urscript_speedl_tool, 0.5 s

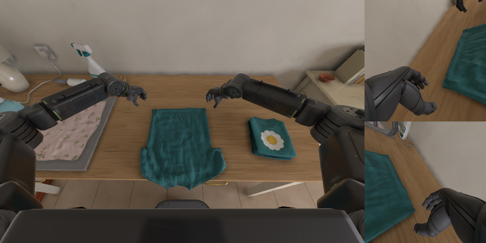R 153 499 472, -1 100 0, -47 0 88, 40, tips 12 13 104, 18 66 105, 3 65 105, -11 66 102, -24 67 92. L -217 499 484, 0 100 0, -48 0 -88, 40, tips 12 -13 104, 18 -65 105, 3 -65 105, -10 -66 102, -23 -67 91. Base. Head 0 54. Camera 1403, 0 81 58, 100 0 0

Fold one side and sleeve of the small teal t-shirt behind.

speedl(in_tool([0.002, 0.008, 0.003, 0.01, 0.00, 0.00]), a=5) # right
rq_move(130) # right
set_thumb([0.000, 0.000, 0.000]) # right
set_index([0.000, 0.000, 0.000]) # right
set_middle([0.000, 0.000, 0.000]) # right
set_ring([0.000, 0.000, 0.000]) # right
set_little([0.000, 0.000, 0.000]) # right
speedl(in_tool([-0.007, -0.003, 0.005, 0.00, 0.01, 0.00]), a=5) # left
rq_move(129) # left
set_thumb([0.000, 0.000, 0.000]) # left
set_index([0.000, 0.000, 0.000]) # left
set_middle([0.000, 0.000, 0.000]) # left
set_ring([0.000, 0.000, 0.000]) # left
set_little([0.000, 0.000, 0.000]) # left
set_base([0.063, 0.041, -0.004])
set_head([0.00, 0.00])
